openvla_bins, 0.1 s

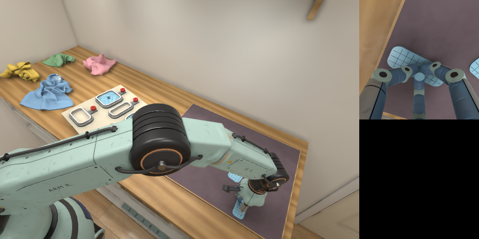R 236 311 688, -4 69 73, 54 -60 60, 7, tips 0 -11 146, 10 6 146, -10 6 146. Base. Camera 1551, 4 -69 -72

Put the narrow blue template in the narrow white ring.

128 122 122 128 128 128 0 128 128 128 128 128 128 128 128 128 128 128 128
